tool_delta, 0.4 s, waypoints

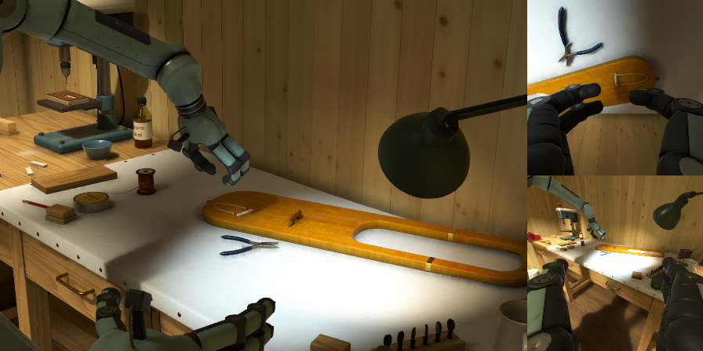R -86 426 776, 20 8 98, 98 4 -20, 152, tips 0 -92 177, 15 90 178, -15 90 178. L -85 532 1576, 31 89 33, -74 1 67, 40, tips 0 32 159, 15 -30 160, -15 -30 160. Camera 664, 0 32 95, 100 -1 0

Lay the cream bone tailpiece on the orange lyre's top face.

R500500500500500500500 L517501482501490501501t500500500i500501500m500501500
